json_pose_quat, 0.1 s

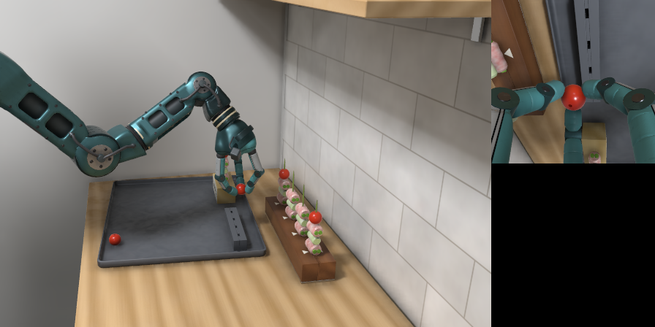R 611 102 118, 13 3 -99, -75 66 -8, 22, tips 0 -19 152, 16 9 152, -17 10 152. Base. Camera 355 -980 587, 22 91 -35, 97 -24 1
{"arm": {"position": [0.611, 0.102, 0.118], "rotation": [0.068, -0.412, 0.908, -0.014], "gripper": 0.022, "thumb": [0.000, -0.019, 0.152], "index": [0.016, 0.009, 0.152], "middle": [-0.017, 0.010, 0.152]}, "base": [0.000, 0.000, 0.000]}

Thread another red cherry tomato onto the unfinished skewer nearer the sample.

{"arm": {"position": [0.660, 0.089, 0.167], "rotation": [0.068, -0.425, 0.903, -0.018], "gripper": 0.007, "thumb": [0.000, -0.016, 0.151], "index": [0.012, 0.007, 0.150], "middle": [-0.013, 0.008, 0.150]}}
